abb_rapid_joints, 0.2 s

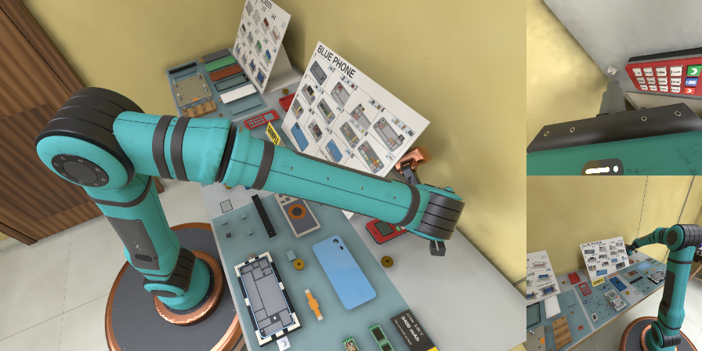R joints 3 10 107 47 49 -133, 803 82 29, 37 53 -76, -88 -7 -48, 0. Camera 496 -282 646, -13 62 -77, 99 2 -15
MoveAbsJ [3.1,10.3,107.4,46.8,48.7,-133.3], vmax, fine, tool0;
g_MoveTo 0.0;

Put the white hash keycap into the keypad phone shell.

MoveAbsJ [3.3,10.4,107.6,47.7,48.5,-134.1], vmax, fine, tool0;
